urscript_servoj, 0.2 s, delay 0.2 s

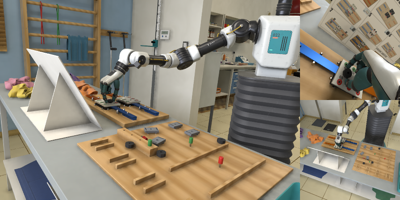R joints 24 56 59 47 -56 5, 455 -705 60, 0 0 -100, 87 -50 0, 16, tips 9 26 125, 22 69 126, 6 45 69, -10 42 62, -22 40 56. Torso joints 332. Base. Camera 1320 -193 315, -91 -33 -24, -36 93 7
servoj([0.4255, 0.9746, 1.0268, 0.8171, -0.9724, 0.0939])
rq_move(213)
set_thumb([0.009, 0.026, 0.125])
set_index([0.022, 0.069, 0.126])
set_middle([0.006, 0.045, 0.069])
set_ring([-0.010, 0.042, 0.062])
set_little([-0.022, 0.040, 0.056])
set_torso([0.332])
set_base([0.000, 0.000, 0.0000])

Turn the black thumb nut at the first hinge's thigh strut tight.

rq_move(254)
set_thumb([0.007, 0.043, 0.124])
set_index([0.026, 0.053, 0.123])
set_ring([-0.010, 0.042, 0.063])
set_little([-0.021, 0.040, 0.055])
set_base([0.000, 0.000, 0.0002])
